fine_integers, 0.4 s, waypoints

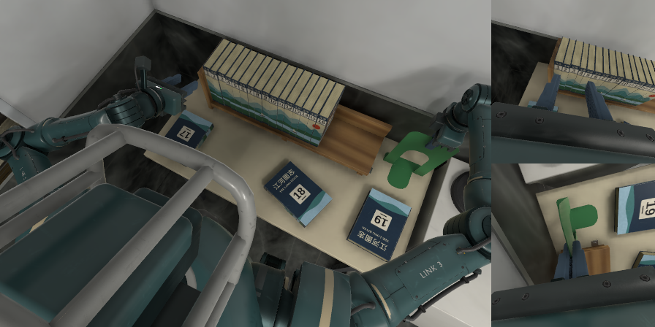R 561 -469 945, 0 0 -100, -98 18 0, 2. L 478 199 1096, 85 -15 -51, -17 -98 -1, 41. Base. Camera 84 -132 1695, 34 17 -92, 30 -95 -7
56098,-46893,94481,-20079,24156,45,179,47792,19926,109569,26501,-2366,15124,4083,0,0,0

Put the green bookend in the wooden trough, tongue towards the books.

54058,-45530,105251,-19000,25029,27,39,47790,19931,109571,26500,-2366,15124,4083,-11,-6,0
